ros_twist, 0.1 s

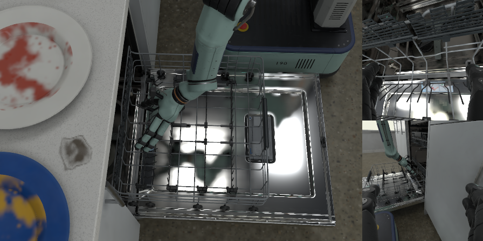R 361 -66 611, 36 89 -27, 92 -39 -4, 152, tips 0 -92 177, 15 90 178, -15 90 178. L 515 619 359, 66 22 -72, 7 -97 -24, 152, tips 0 92 176, 15 -91 178, -15 -91 178. Camera 335 1126 1540, 5 -41 -91, -100 -5 -3

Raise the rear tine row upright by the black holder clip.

right_twist: {linear: {x: 0.000, y: 0.000, z: 0.000}, angular: {x: 0.00, y: 0.00, z: 0.00}}
right_gripper: {position: 0.152}
right_thumb: {thumb_x: 0.000, thumb_y: 0.000, thumb_z: 0.000}
right_index: {index_x: 0.000, index_y: 0.000, index_z: 0.000}
right_middle: {middle_x: 0.000, middle_y: 0.000, middle_z: 0.000}
left_twist: {linear: {x: 0.071, y: 0.002, z: -0.027}, angular: {x: 0.00, y: 0.00, z: 0.00}}
left_gripper: {position: 0.152}
left_thumb: {thumb_x: 0.000, thumb_y: 0.000, thumb_z: 0.000}
left_index: {index_x: 0.000, index_y: 0.000, index_z: 0.000}
left_middle: {middle_x: 0.000, middle_y: 0.000, middle_z: 0.000}
